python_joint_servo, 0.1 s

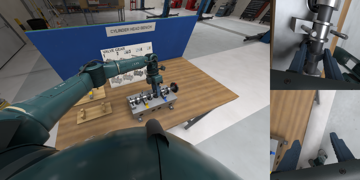R joints 77 80 -40 117 -93 115 62, 377 -418 389, 28 -15 -95, -51 -86 -1, 58. L joints 75 2 -83 51 -77 85 -11, 490 -57 126, -35 -32 -88, -76 -46 46, 32. Torso joints 462. Base. Head 10 49. Camera 107 14 567, 65 12 -75, 18 -98 0
right.servo_j([1.335, 1.398, -0.699, 2.037, -1.622, 2.012, 1.076])
right.gripper.move(0.058)
left.servo_j([1.311, 0.040, -1.454, 0.898, -1.350, 1.489, -0.185])
left.gripper.move(0.032)
torso.move(0.462)
base.move(0.000, 0.000, 0.000)
head.move(0.177, 0.849)

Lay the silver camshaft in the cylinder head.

right.servo_j([1.335, 1.402, -0.698, 2.042, -1.619, 2.011, 1.078])
left.servo_j([1.307, 0.046, -1.454, 0.903, -1.349, 1.484, -0.188])
left.gripper.move(0.000)
